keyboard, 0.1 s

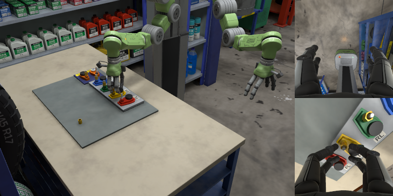R -164 751 1213, 0 100 0, 21 0 98, 25, tips 19 -21 147, 18 21 146, -18 20 146, -18 -20 146. L 533 750 1176, 0 100 0, -86 0 -51, 126, tips 18 74 147, 18 -74 147, -18 -74 147, -18 74 147. Base. Camera 826, -1 55 83, 100 1 0

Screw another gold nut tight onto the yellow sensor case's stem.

R> a1 w4 q12 x1 thumb 0 1 0 index 0 -2 0 ring 0 1 0
